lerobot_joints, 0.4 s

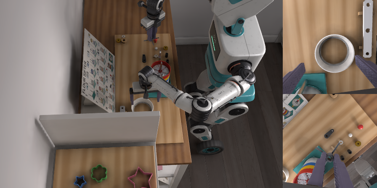R joints 131 23 -115 89 -53 86 -72, 458 -106 246, 0 0 -100, -79 -62 0, 19. L joints 106 39 -106 89 103 -84 -38, 506 214 109, -1 -1 -100, 100 8 -1, 128. Torso joints 327. Base. Camera 602 1020 1569, -5 -50 -86, -100 5 2
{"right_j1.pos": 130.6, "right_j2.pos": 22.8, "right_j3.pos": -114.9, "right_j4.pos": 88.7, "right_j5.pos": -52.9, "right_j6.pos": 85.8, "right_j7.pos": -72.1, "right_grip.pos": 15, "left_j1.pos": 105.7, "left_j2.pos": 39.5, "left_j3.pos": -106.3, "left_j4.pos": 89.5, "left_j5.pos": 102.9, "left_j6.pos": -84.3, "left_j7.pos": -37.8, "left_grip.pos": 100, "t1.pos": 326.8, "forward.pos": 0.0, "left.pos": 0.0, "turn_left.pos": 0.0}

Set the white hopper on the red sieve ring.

{"right_j1.pos": 133.1, "right_j2.pos": 9.7, "right_j3.pos": -111.7, "right_j4.pos": 82.4, "right_j5.pos": -46.3, "right_j6.pos": 85.8, "right_j7.pos": -57.0, "right_grip.pos": 1, "left_j1.pos": 103.2, "left_j2.pos": 39.0, "left_j3.pos": -107.3, "left_j4.pos": 86.4, "left_j5.pos": 101.1, "left_j6.pos": -81.9, "left_j7.pos": -40.3, "left_grip.pos": 100, "t1.pos": 327.3, "forward.pos": -0.1, "left.pos": 0.0, "turn_left.pos": 0.0}
